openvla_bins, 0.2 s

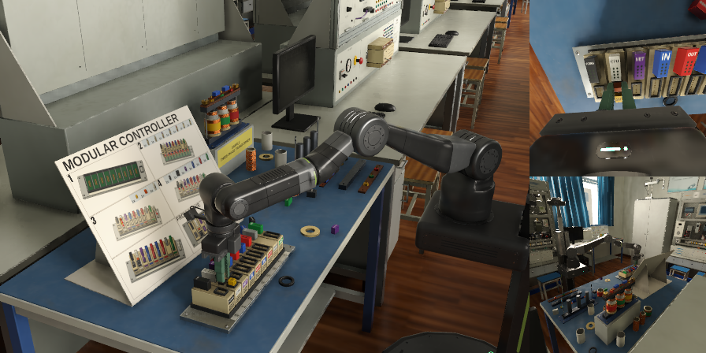R -102 239 1410, 1 91 41, 42 -38 82, 13. Base. Camera 886, -1 -91 -41

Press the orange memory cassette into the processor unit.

128 131 129 128 128 128 0 128 128 128
